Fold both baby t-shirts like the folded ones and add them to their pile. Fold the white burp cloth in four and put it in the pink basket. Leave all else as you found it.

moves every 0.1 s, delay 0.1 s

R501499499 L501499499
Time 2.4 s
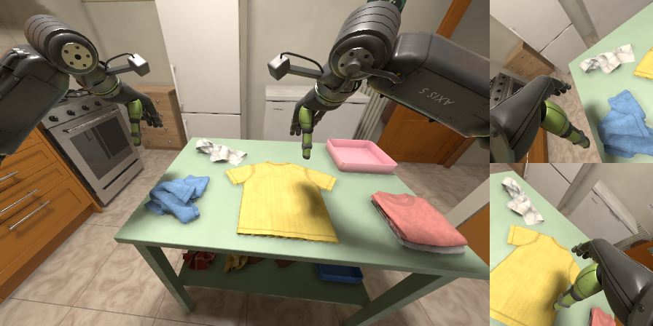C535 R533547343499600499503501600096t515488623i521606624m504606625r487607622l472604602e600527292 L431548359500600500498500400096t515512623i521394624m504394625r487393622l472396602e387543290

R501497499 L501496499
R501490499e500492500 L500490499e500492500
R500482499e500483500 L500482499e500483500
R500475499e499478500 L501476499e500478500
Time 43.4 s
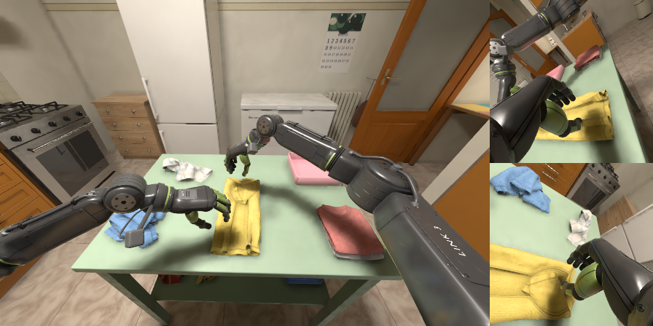C535 R492596373500600500408500538036t515521624i521572626m504572625r487573621l472575609e567557312 L479596320533594510410534472036t515479624i521427625m504427625r487427621l472425609e378576275

hold
R508499492500501501500 L500499499500499501500
R515499484500503501500 L499499498499497502500
R523499475501505500500 L498500497499496503500
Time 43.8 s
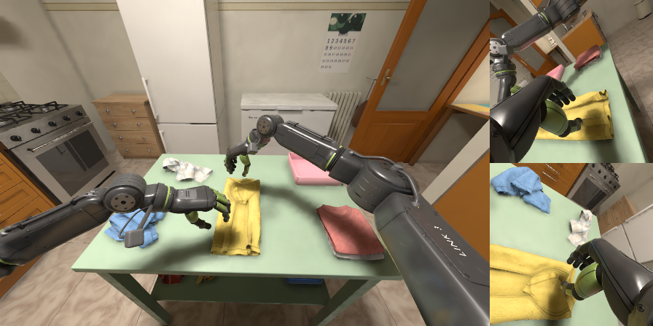C535 R493596372500600499408500538036t515521624i521572626m504572625r487573621l472575609e569557312 L479596320532594510411534471036t515479624i521427625m504427625r487427621l472425609e378576274

R527499468501506500500 L497500496499495504500
R528499465500507500500 L497501495498494505500
R527500463499508500500e540496482 L497502496498493505500
R524501462499508500500e537493481 L497503496498492505500
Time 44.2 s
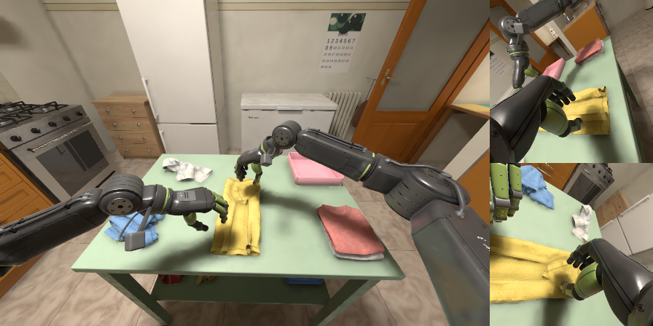C535 R503596360500600501412500547036t515521624i521572626m504572625r487573621l472575609e587557306 L477597319526596510411528464036t515479624i521427625m504427625r487427621l472425609e377574274

R521502460500509500500 L498505496498491505500
R517502459500509500500 L499506495497491505500
R514503458499510500500 L500508494497491506500
R509506457499510500500 L501510494497491507500
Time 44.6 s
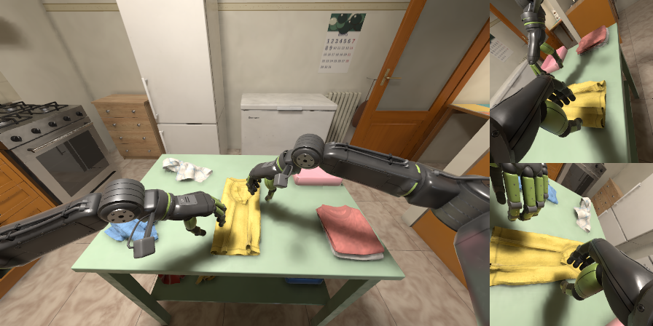C535 R512597344500600501419499558036t515521624i521572626m504572625r487573621l472575609e602555297 L476600318518598509415520452036t515479624i521427625m504427625r487427621l472425609e378574275

R504509457500510500500 L503513494496490507500
R497517461499509500500 L504516494496490506500
R491524466499508501500 L505519494496490505500e511508512
R486529471499507500500 L506522495496491505500
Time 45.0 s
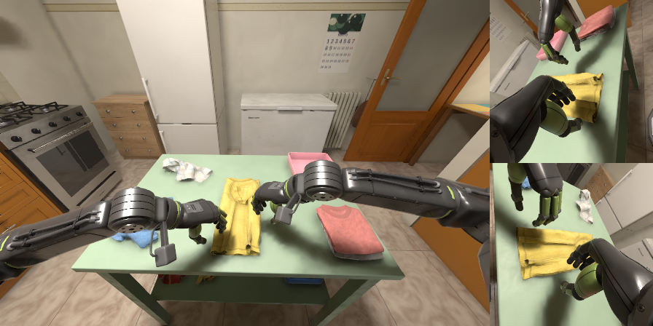C535 R514602326500600501428499569036t515521624i521572626m504572625r487573621l472575609e607557293 L476606316508600506421509439036t515479624i521427625m504427625r487427621l472425609e381577280

R484529474500506500500 L507521495497493505500
R485523480500505500500e484515511 L506517496497494504500
R489517486500504500500 L505512496498496502500
R494508492 L503506498
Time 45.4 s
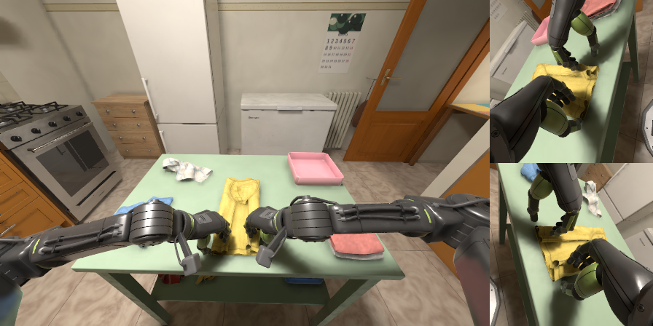C535 R508614315500600500435499576036t515521624i521572626m504572625r487573621l472575609e602565296 L478615314501600500429501430036t515479624i521427625m504427625r487427621l472425609e387582285

L501502498
R500499499
hold
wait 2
L500499500
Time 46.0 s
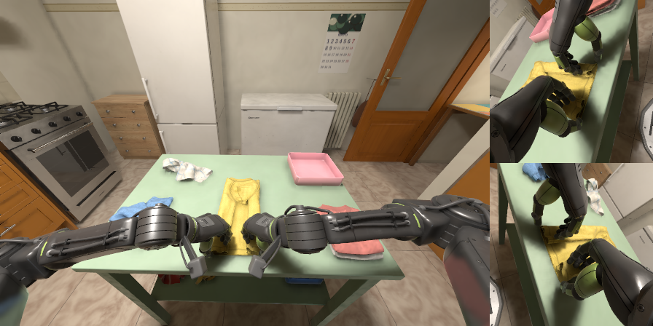C535 R507617314500600501436500577036t515521624i521572626m504572625r487573621l472575609e600567298 L479617313500600500430500429036t515479624i521427625m504427625r487427621l472425609e388583285

L499499500
hold
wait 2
R500501500500501500500 L501501499500498501500
R499505500499503500500 L502505500500496501500
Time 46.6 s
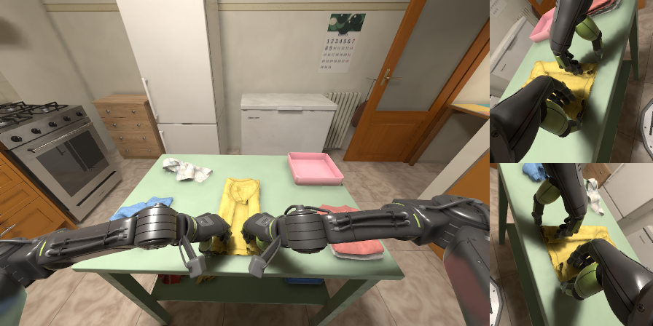C535 R507617314500600501436500577036t515521624i521572626m504572625r487573621l472575609e600567298 L479617313500600500430500429036t515479624i521427625m504427625r487427621l472425609e387583285

R499508500499505500500 L503508500500495500500
R499509500500506501500 L502508500500495500500
R499507499500505500500 L501506499500496500500
R499504499500502500500 L501504499
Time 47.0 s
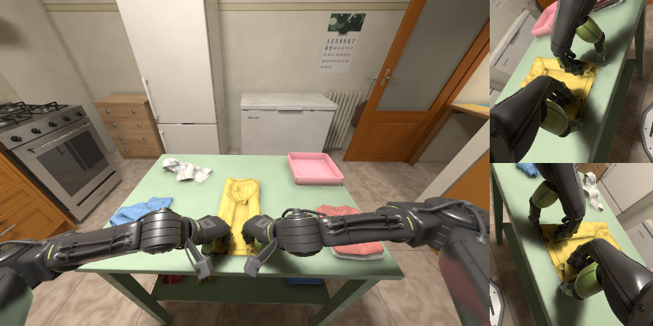C535 R506620314500600500441500581036t515521624i521572626m504572625r487573621l472575609e599570298 L479620314500600500435499424036t515479624i521427625m504427625r487427621l472425609e389585285

R500503499 L501503499
R501502499 L500502499
R501502499m500500501 L500502499
hold
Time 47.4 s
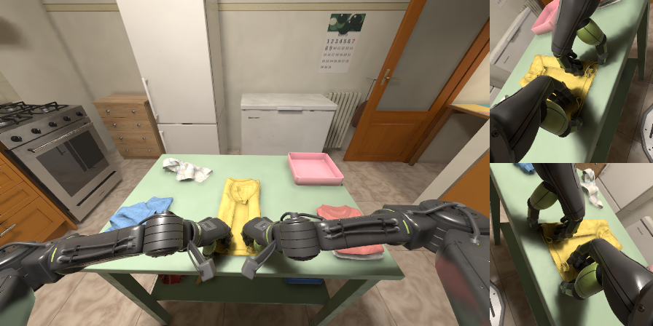C535 R506622314500600500443500582036t515521624i521572626m504572625r487573621l472575609e598571298 L480621314500600500436500423036t515479624i521428625m504427625r487427621l472425609e389586285

R500501499
L500501499500500500500i501500501m501500501
R500502499 L500502499
Rm501501500
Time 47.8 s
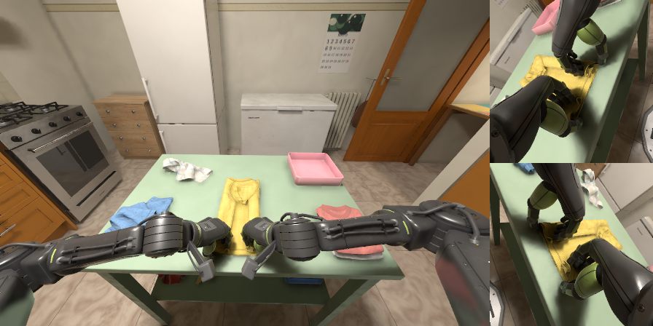C535 R506622314499600500443500582036t515521624i521572625m504572625r487573621l472575609e598571298 L480621314500600501436500423035t515479624i521428625m504428625r487427621l472425609e389587285

hold
Li500498500
Rm500501501
hold
Lm499499501
Rt500504500i500495500m500496500r500495500l500495500 Lt500496500i500504500m499505500r500505500l500506500
Rm500495500 Lm500505500
Rt500504500i500495500l500495500 Lt500496500i500505500m500505500r500505500l500506500
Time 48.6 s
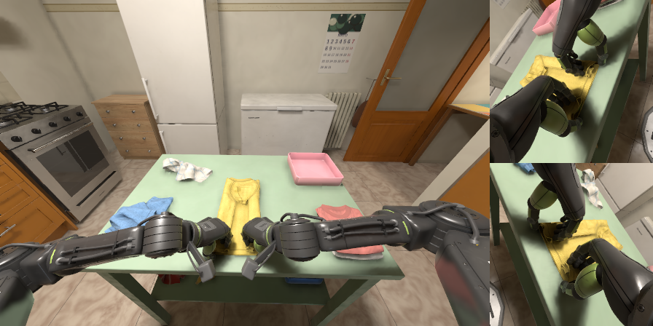C535 R506622315499600500443499582033t515523624i521570626m504570625r487571621l472572609e598571298 L480621314500600501436501423032t515477624i521430625m504430625r487429622l472428609e389587285

Rt500504500i500494500m500496500r500495500l500495500 Lt500496500i500505500m500505500r500505500l500505500
Ri500494500m500496500l500495500 Lm500505500r500505500l500505500
Rt500503500i500494499m500496500r500495500l500495500 Lt500497500i500505500m500505500r500505500l501505500
Rt500504500i500493499m500496500r500495500l500495500 Lt500496500i500505500m500505500r500505500l501505500
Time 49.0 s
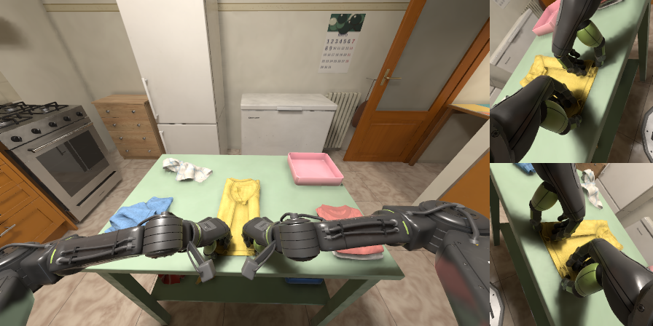C535 R506622315499600500443499582023t515527624i521565626m504565625r487565621l472566609e598571298 L480621314500600501436501423023t515473624i521434625m504436625r487435622l472435609e389587285

Rm500496500r500495500l500495500 Li500505500m500505500r500505500l500505500
Rt500504500i500495500m500496500r500495500l500495500 Lt499496500i500506500m500505500r500505500l500505500
Rt500504500i500495500m500496500r500495500l501495500 Lt499496500i500506500m500505500r500505500l500505500
Rt500504500i500495500m500496500r500495500l501495500 L499502498t500496500i500507499m500505500r500505500l500505500
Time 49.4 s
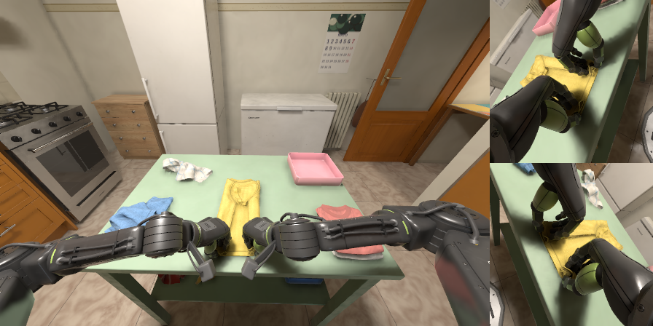C535 R506622315499600500443499582015t515531624i521561626m504561625r487559621l472560609e598571298 L480621314500600501436501423014t515469624i521438626m504440625r487441622l472441609e389587285

Rt500504500i500494499m500496500r500495500l500495500 Lt500496500i500507499m500506500r500505500l500505500
Rt499504500i500493499m500496500r500495500l500495500 Lt500496500i500507499m500506499r500505500l500505500
Rt499504500i499493499m500496500r500495500l500495500 Lt500495500m500506500r500505500l500505500
Rt500505500m500496501r500495500l500495500 Lt500495500i500506500m500506500r500505500l500505500
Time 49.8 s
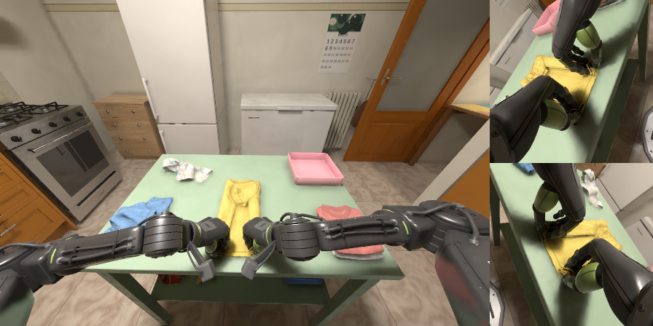C535 R506622315499600500443499582006t515535624i522556626m504556625r487553622l472554609e598571298 L480621314500600501436501423003t515464624i521445626m504446625r487447622l472447609e389587285

Rt500505500i499499500m500496501r500495500l500496500 Lt500495500i500506500m500505500r500505500
Rt500506500m500495500 Lt500494500i499507499m500505500
Rt500507500m500494500 Lt500493499i499506498m500501499
Rt500508499m500494499 Li499504499m500502499
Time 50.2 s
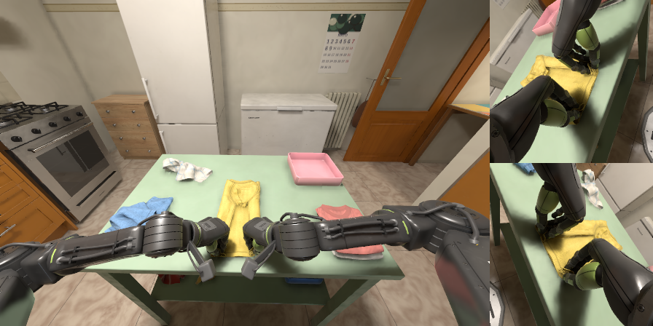C535 R506622314499600500443499582001t515538625i521555626m504552626r487548622l472549609e598571299 L480621314500600501436501423000t515463626i522448626m504450626r487453622l472451609e389587285

Ri500498499m500496499 L499502499t501480493i499511496m501507497
Rt502520492i500488496m500494496 Lt504465483i498519491m501511495
Rt504535483i499480492m501490494 Lt506456474i497526487m502514493
R501502499t506544474i498475488m501487492
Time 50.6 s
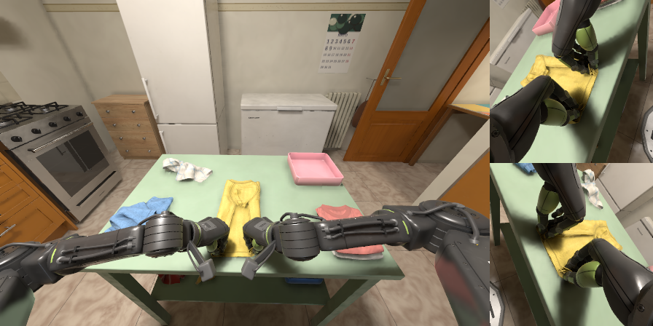C535 R506622315499600500443499582000t516541625i521555626m503551626r487547622l472549609e598571299 L480621314500600500436500423000t515461625i521448626m503453625r487453622l472451609e389587285

Ri498475488 L500502499
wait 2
Lt506457475
hold
R500501499
hold
R500502499
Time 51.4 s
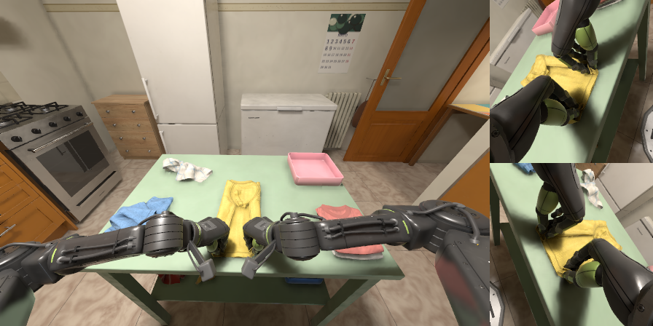C535 R506622315499600500443500582000t517542625i522555626m509552626r487547622l472549609e598571299 L480621314500600500436500423000t515460625i521448626m503453625r487453622l472451609e389587285

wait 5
R500497499 L500497499499500501500
R500491499499499499500 L500491499499501501500
R499483500498498498500 L500483501499502501500i497527486
R499477501498497498500 L501477502498503502500
